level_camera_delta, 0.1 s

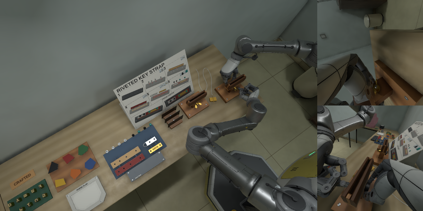R 415 1064 557, 27 92 -28, -83 8 -55, 17, tips 14 25 134, 17 68 136, 7 49 67, -11 47 60. L 470 1064 517, -48 47 74, -87 -18 -45, 0, tips 22 -47 87, 19 -48 133, 7 -47 80, -11 -44 71. Base. Camera 1135, 0 93 36, 100 0 0

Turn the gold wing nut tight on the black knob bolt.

R500499499500500500506t500495500i500507500m500500500r500499502 L515484479500500500500t500499500i500499500m500501500r500500500 B500500500
